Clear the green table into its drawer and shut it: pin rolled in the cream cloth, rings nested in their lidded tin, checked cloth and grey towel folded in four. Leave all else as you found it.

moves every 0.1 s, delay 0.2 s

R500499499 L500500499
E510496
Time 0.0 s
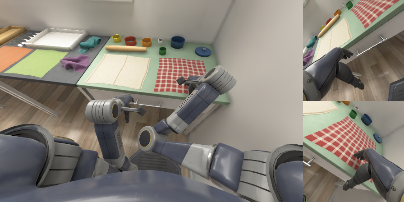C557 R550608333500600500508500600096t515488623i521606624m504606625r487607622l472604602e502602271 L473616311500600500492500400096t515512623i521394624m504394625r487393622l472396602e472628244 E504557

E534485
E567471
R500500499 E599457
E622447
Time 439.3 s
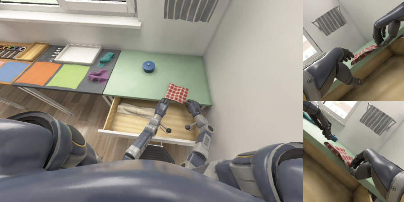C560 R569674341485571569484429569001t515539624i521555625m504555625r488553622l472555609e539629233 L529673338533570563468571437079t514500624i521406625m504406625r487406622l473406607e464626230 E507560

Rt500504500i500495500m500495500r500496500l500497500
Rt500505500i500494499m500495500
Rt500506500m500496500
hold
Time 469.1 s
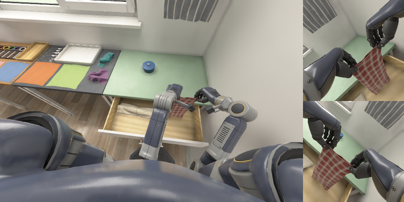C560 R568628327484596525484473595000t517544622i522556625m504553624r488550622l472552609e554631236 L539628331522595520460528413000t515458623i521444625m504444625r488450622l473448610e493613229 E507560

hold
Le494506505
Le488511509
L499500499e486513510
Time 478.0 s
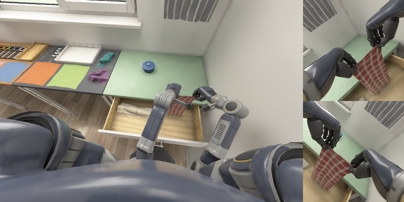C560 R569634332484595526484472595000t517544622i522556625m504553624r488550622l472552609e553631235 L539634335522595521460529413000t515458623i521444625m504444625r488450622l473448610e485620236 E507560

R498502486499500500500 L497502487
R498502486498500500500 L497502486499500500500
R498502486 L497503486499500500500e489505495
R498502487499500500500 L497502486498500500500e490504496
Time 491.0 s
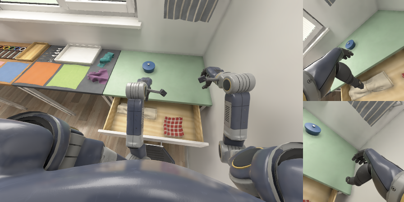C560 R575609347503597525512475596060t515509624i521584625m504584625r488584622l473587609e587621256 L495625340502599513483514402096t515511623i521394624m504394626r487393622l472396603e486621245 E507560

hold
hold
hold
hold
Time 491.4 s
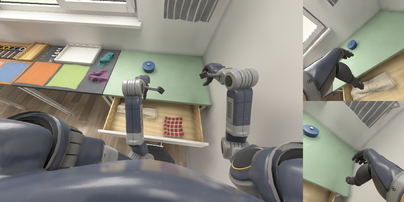C560 R576607348503597526512474596060t515509624i521584625m504584625r488584622l473587609e589619258 L493623341502599514484514402096t515512623i521398625m504394626r487393622l472396602e488620246 E507560

L500500499500500499500
L502502498500500498500
L505505497500499496500
L508508495500499495500e490505494
R499499499 L510510494499499493500e487507493
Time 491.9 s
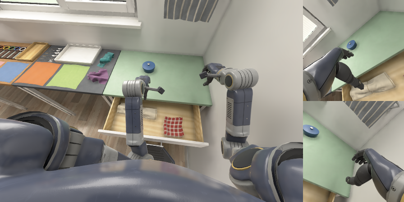C560 R576607348503597526512474596060t515509624i521584625m504584625r488584622l473587609e589619258 L494624341505599513485514402096t515512623i521398625m504394626r487393622l472396602e487620245 E507560

L512512493498499490500e485507492
L514513492498498488500e483507490
L515513491498497487500e481507489
L515513491497496486500e478507490
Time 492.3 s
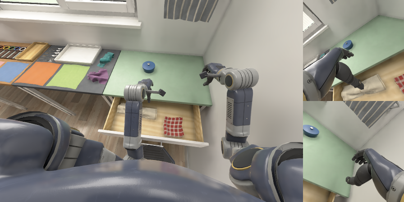C560 R576607348503597526512474596060t515509624i521584625m504584625r488584622l473587609e589619258 L501629338518598512489514402096t515512623i521398625m504393626r487393622l472396602e480623241 E507560

L515512491496496484500e474508493
L514510493496495482500e472508495
L514507495495494480500e470508498
L513502497495494479500e468508502
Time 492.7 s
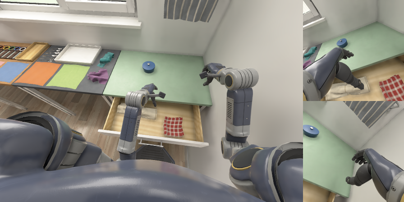C560 R576607348503597526512474596060t515509624i521584625m504584625r488584622l473587609e589619258 L508634335540591508498510400096t515512623i521398625m504393626r487393622l472396602e469627237 E507560

L511498500495494479500e467507507
L507497504494493480500e467507513
L499499509493493485500e467506520
L490500516494494492500
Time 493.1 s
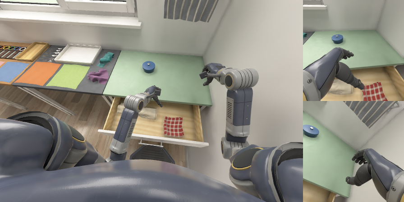C560 R576607349503597526512474596060t515509624i521584625m504584625r488584622l473587609e589619258 L514634335563578506508502400096t515512623i521398625m504393626r487393622l472396602e459629239 E507560

L484499523496495498500e470501535
L479497531498495503500e475499541
L477494539502497510500e482496547
L470495547505499518500e489493550
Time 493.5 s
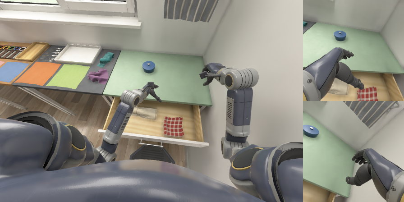C560 R576607348503597526512474596060t515509624i521584625m504584625r488584622l473587609e589619258 L509633345569572507518493402096t515512623i521398625m504393626r487393622l472396602e443631254 E507560

L465495552507502524500e496490550
L464491552507504527500e502487549
L467484548505505526500e508484547
L474478542503505523500e514482544
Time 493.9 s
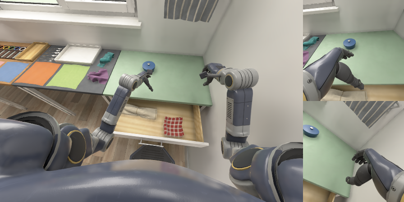C560 R576607348503597526512474596060t515509624i521584625m504584625r488584622l473587609e589619258 L494631368542590513516507401096t515512623i521398625m504393626r487393622l472396602e441627276 E507560

L482474536502505520500e518481540
L489473529501505516500e520481535
L495473523500505512500e522481530
L500475518499506510500e523481525
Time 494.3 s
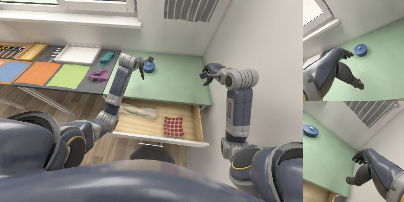C560 R576607348503597526512474596060t515509624i521584625m504584625r488584622l473587609e589619258 L485621384515598513504513401096t515512623i521398625m504393626r487393622l472396602e448618293 E507560

L504477513498506508500e522481521
L507480509498506506500e520483517
L507483506498505504500e518485513
L507486503498505503500e515488509
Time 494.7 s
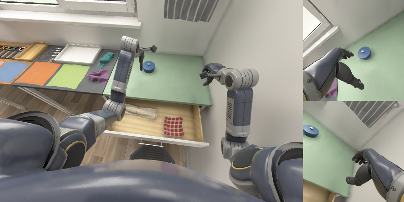C560 R576607348503597526512474596060t515509624i521584625m504584625r488584622l473587609e589619258 L486613390504599510495510401096t515512623i521398625m504393626r487393622l472396602e455612301 E507560

L506489501499504502500e511490507
L504493500499503501500e508494504
hold
L500498499
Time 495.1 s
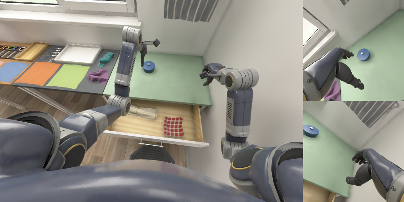C560 R576607348503597526512474596060t515509624i521584625m504584625r488584622l473587609e589619258 L489607392501600507487507401096t515512623i521398625m504393626r487393622l472396602e463606306 E507560

L499499499
hold
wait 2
B501500500
B502500500
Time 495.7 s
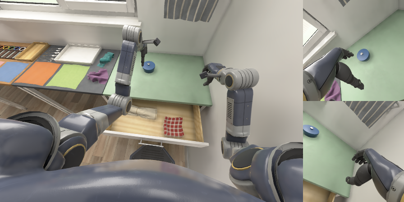C560 R576607348503597526512474596060t515509624i521584625m504584625r488584622l473587609e589619258 L489607392501600507487507401096t515512623i521398625m504393626r487393622l472396602e463606306 E507560

B504500500
B506501500
B507501500
B507500500
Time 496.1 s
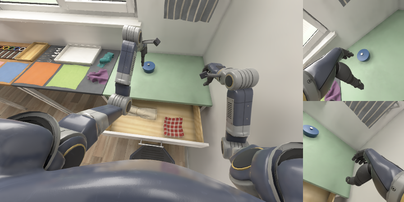C560 R576607348503597526512474596060t515509624i521584625m504584625r488584622l473587609e589619258 L489607392501600507487507401096t515512623i521398625m504393626r487393622l472396602e463606306 E507560

B508500500
B509501500
B510501500
B510501500
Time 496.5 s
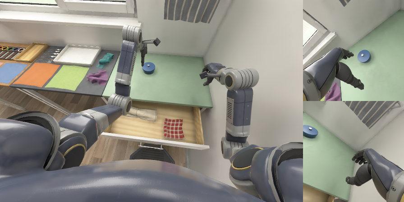C560 R576607348503597526512474596060t515509624i521584625m504584625r488584622l473587609e589619258 L489607392501600507487507401096t515512623i521398625m504393626r487393622l472396602e463606306 E507560

B511501499
B511501499
B510501500
B509500500
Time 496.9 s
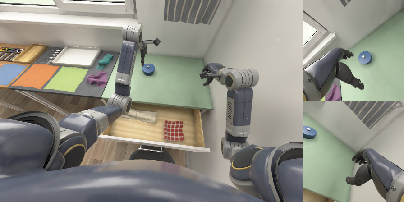C560 R576607348503597526512474596060t515509624i521584625m504584625r488584622l473587609e589619258 L489607392501600507487507401096t515512623i521398625m504393626r487393622l472396602e463606306 E507560

B509500500
B508501500
B507501500
B506500500
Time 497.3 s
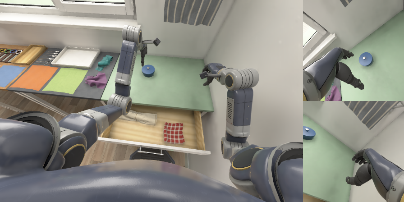C560 R576607348503597526512474596060t515509624i521584625m504584625r488584622l473587609e589619258 L489607392501600507487507401096t515512623i521398625m504393626r487393622l472396602e463606306 E507560

B505500500
B503501500
B502500500
hold
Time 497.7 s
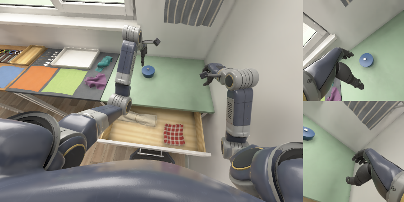C560 R576607348503597526512474596060t515509624i521584625m504584625r488584622l473587609e589619257 L489607392501600507487507401096t515512623i521398625m504393626r487393622l472396602e463606306 E507560

hold
hold
hold
hold
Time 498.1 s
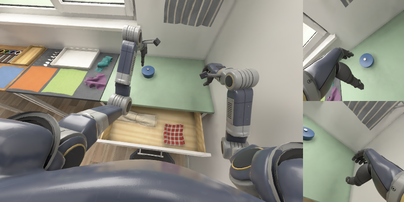C560 R576607348503597526512474596060t515509624i521584625m504584625r488584622l473587609e589619258 L489607392501600507487507401096t515512623i521398625m504393626r487393622l472396602e463606306 E507560

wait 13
R499502499 L499502499
R499507499e500507501 L499507499e500507501
R499513499e501514502 L499514499e500514501
R499519499e500519501 L499519499e500519501
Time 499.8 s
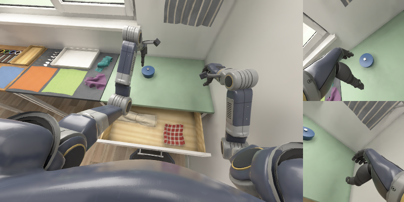C560 R576607348503597526512474596060t515509624i521584625m504584625r488584622l473587609e588620258 L489607392501600507487507401096t515512623i521398625m504393626r487393622l472396602e463606306 E507560

R500524499e497522497 L500524499e500521499
R500523499e498522498 L500523499e500521499
R499521499e499521500 L499521498e500520500
R499520499e500520501 L499519499e500520501
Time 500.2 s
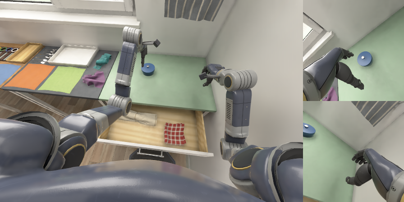C560 R576608348503597526512474596060t515509624i521584625m504584625r488584622l473587609e588620257 L489609392501600507487507401096t515512623i521398625m504393626r487393622l472396602e463607305 E507560

R499520499e501520501 L499519499e500520501
R500519499e502520501 L499519499e500520501
R500520499e501520501 L499520499e500520500
R499519499e500520501 L499520499e500520501
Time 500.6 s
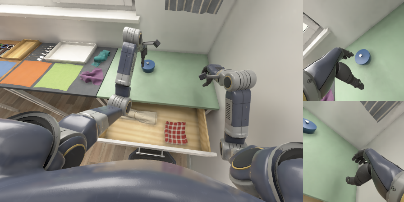C560 R576608348503597526512474596060t515509624i521584625m504584625r488584622l473587609e588620257 L489609392501600507487507401096t515512623i521398625m504393626r487393622l472396602e463607305 E507560

R499519499e500520501 L500519499e500519501
R499519499e501520501 L500519499e500519501
R499519499e501520501 L499519499e500520501
R500517499e503518503 L499517499e501519502
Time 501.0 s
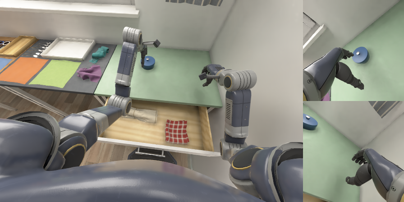C560 R576608348503597526512474596060t515509624i521584625m504584625r488584622l473587609e588620257 L489609392501600507487507401096t515512623i521398625m504393626r487393622l472396602e463607305 E507560

R500512499e505515505 L499512499e501515503
Re503508504 L500505499
hold
hold
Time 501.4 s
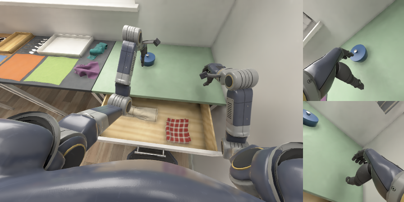C560 R576607348503597526512474596060t515509624i521584625m504584625r488584622l473587609e589619258 L489607392501600507487507401096t515512623i521398625m504393626r487393622l472396602e463605306 E507560

hold
hold
R499500499
R499500499 L499500499t500502499i500493497m500499499
Lt500509496i500485493m500493496r500497498l500499499
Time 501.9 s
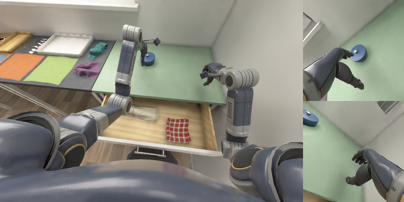C560 R576606348503597526512474596060t515509624i521584625m504584625r488584622l473587609e589619258 L489607392501600507487507401096t515512623i521398625m504393626r487393622l472396602e463606306 E507560

Lt500517490i500479488m500485490r500489493l499493495
Lt498520487i500478485m500484488r500485490l499488491
Lt499515488i500484486m500484487r501484488l498481484
Lt501508492m500489491r501491492
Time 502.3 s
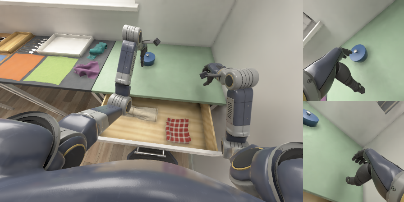C560 R576607348503597526512474596060t515509624i521584625m504584625r488584622l473587609e589619258 L489607392501600507487507401096t515528615i521379616m504380617r487383616l472392600e463606306 E507560

Lr500492493
Lr500494495l499495494
Lt500499501i500502502m500501502r500498499l500499498
L501503508501500500500t500497502i500502501m500501501
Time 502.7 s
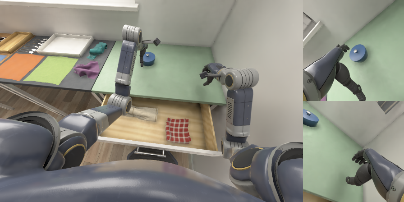C560 R576607348503597526512474596060t515509624i521584625m504584625r488584622l473587609e589619258 L489607392501600507487507401096t515536607i521370607m504370608r488371606l470377586e463606306 E507560

L503507519502500500500t500498501i500502501m500502501l500501501
L503509525503500500500t500498501r500502502l500501502
L503508526503500499500t500496503i500503502m500502501r500503503l501502503
L503509525503500499500t500498503i500503503m500504504
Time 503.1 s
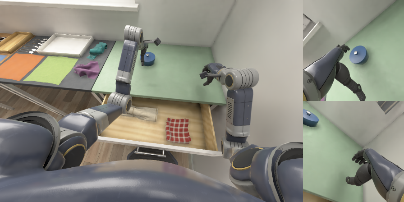C560 R576607348503597526512474596060t515509624i521584625m504584625r488584622l473587609e589619258 L490610399501600509487509401096t515534608i521372608m504371609r488372607l470377585e463604308 E507560

L503508525504500499500t500498503r500504503l501503503
L504509525504499500500t500498502i500502503m500504504
L504508525504499500500t499500500i500499500m500500499r500504503l501503503
L504509525504500499500t500501499i500501501m500501501r500502501l500499500
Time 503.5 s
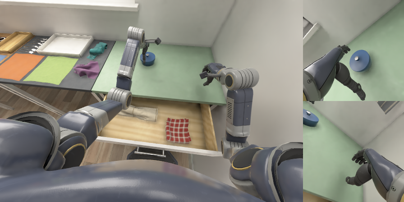C560 R576607348503597526512474596060t515509624i521584625m504584625r488584622l473587609e589619258 L492613409502599512487512402096t515531612i521375611m504375613r488375610l471380589e464600311 E507560

L503508525504500499500t500498501i500502501r500501501l500501501
L502505516t500496503i500505503m500503502
L501501505t500497502i500503502m500503502
L500499500m500501501l500499499
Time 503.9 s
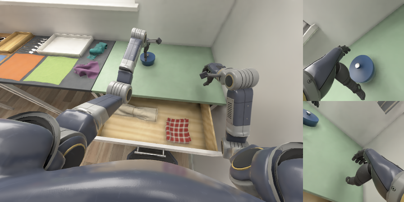C560 R576607348503597526512474596060t515509624i521584625m504584625r488584622l473587609e589619258 L494617420502599516488517402096t515530612i521377612m504376614r488378612l471382592e465594315 E507560

Lt500503498m500500501
Lt500501500i500499500m500499500
Lt500499501i500501501m500501500r499501500
Lt501494504i501506505m501504502r499514505l499501501
Lt501490507i502510508m502509507r500556499l502532514
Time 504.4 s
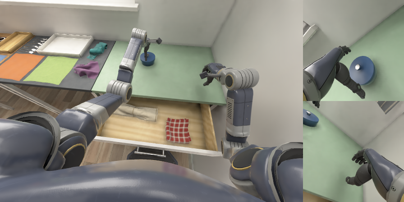C560 R576607348503597526512474596060t515509624i521584625m504584625r488584622l473587609e589619258 L494617421502598517488517402096t515529613i521379614m504378615r488378612l472383593e465593315 E507560

Lt499487508i503512508m502509507r502574475l506566502
Lt500489506i502508505m502512507r503561451l507572471
Lt501493503i501507503r502527460l504543456
Lt500497501r501506481l502513468
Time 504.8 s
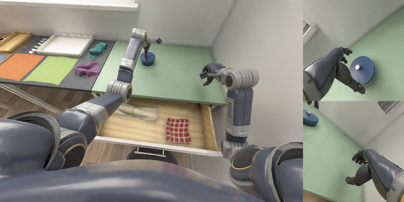C560 R576607348503597526512474596060t515509624i521584625m504584625r488584622l473587609e589619258 L494617421502598517488517402096t515517621i523389622m506387622r488446600l476435603e465593315 E507560

Ll500500487
Lt499493502i500503501m500504501r500500495l501499495
L499501500i500505501m500506500l501499497
L499503501499500500500t500492501i500507501m500508500
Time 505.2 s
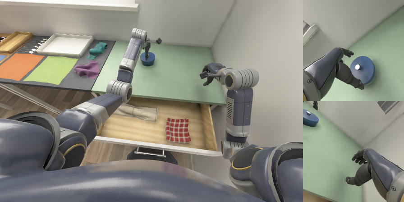C560 R576607348503597526512474596060t515509624i521584625m504584625r488584622l473587609e589619258 L494617421502598517488517402096t515512623i524394624m507394625r490460571l478462563e465593315 E507560

L500504502i500509500m500511500
L500505503499500500500t500495499m500507500
L500505502498500500500t500490500i500503498m500512500
L499504502t500488500i500506499m500507500
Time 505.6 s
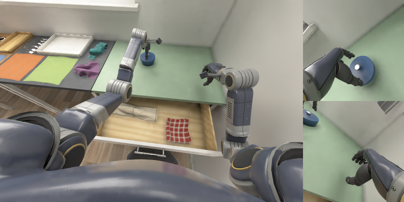C560 R576607348503597526512474596060t515509624i521584625m504584625r488584622l473587609e589619258 L494619422502599516488516402085t515503625i524405627m507403625r490460566l479461560e465592316 E507560

L499504501t500489500i500510499m500506500
L499505500500500500500t500494500i500511500m500505500
L499505500t500496500i500505500m500505500
L500505499t500496500i500505500m500505500
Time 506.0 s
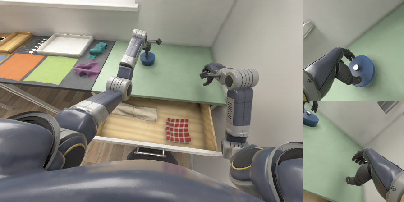C560 R576607348503597526512474596060t515509624i521584625m504584625r488584622l473587609e589619258 L494621423502599514488514402061t515491624i523416625m507414625r490460566l479461560e465589317 E507560

L500505499i500505500m500505500
L499505499t500496500m500505500
L499503499t500496500m500504500
Lt500496500i500502500m500502500l500500499
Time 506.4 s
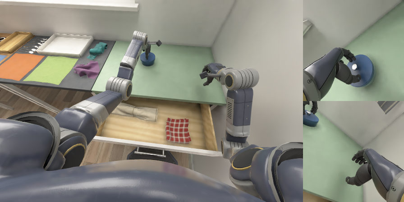C560 R576607348503597526512474596060t515509624i521584625m504584625r488584622l473587609e589619258 L494624424502599514488514402051t515487624i523422625m507419625r490460566l479461560e466589317 E507560

Lt500489499i500505499m500504499r500500497l500500498
Lt501483497i499508499m500508498l500500497
Lt500499500i500502500m500502500r500500501l500500501
Lt499499501i500503501m500503501r500500502
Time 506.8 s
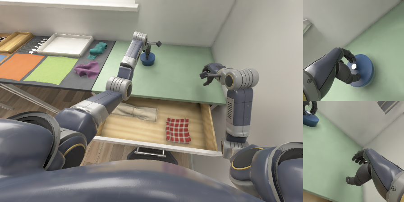C560 R576607348503597526512474596060t515509624i521584625m504584625r488584622l473587609e589619258 L494624424502599514488514402038t515479624i523427625m507425625r490460565l479461558e465589317 E507560

Lt499501502i501503501m500503502
Lm500504500
Lt500496500i500506500m500505500
Lt500494500i500506500m500506500
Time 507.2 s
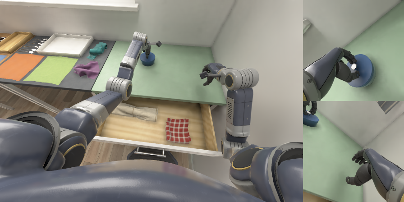C560 R576607348503597526512474596060t515509624i521584625m504584625r488584622l473587609e589619258 L494625424502599514488514402030t515475624i523431626m507429625r490460566l478461560e465589317 E507560

Li500506500
Lt500495500i500501500m500501500
Lt500499499i500502499m500502499
Lt500493498i499505498m500505498r500500499l501500499
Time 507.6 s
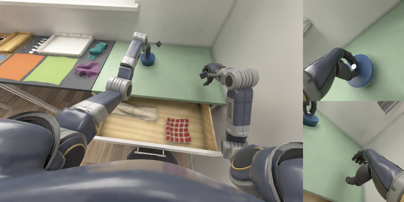C560 R576607348503597526512474596060t515509624i521584625m504584625r488584622l473587609e589619258 L494625424502599514488514402019t515470625i524437626m507435626r490460566l478461560e465589317 E507560

Lt501488496i499508498m499508497r500500497l501500497
Lt501484495i499509497m499509497
Lr500500497l501500497
Lr500500497l501500498
Lt502487496i498506498m500507497l501500498
